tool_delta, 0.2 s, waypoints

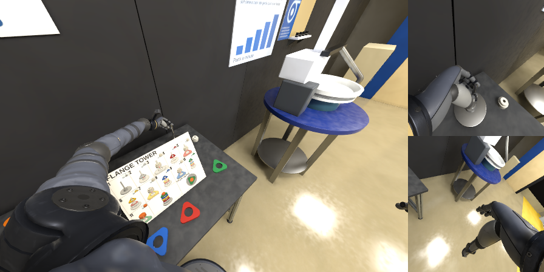R 462 351 80, 0 100 0, 50 0 87, 96, tips 15 -12 123, 21 106 124, 4 106 125, -13 107 122, -28 104 102. L -221 570 733, 67 70 24, 33 1 -94, 13, tips 4 -39 121, 20 -64 126, 2 -70 128, -12 -56 122, -28 -59 110. Base. Head 30 42. Camera 736, 0 67 74, 100 0 0

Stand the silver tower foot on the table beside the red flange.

R501499499500500500500 L492502500499499499534t508522503i499481499m502487496r500480500l500479500 B500500500
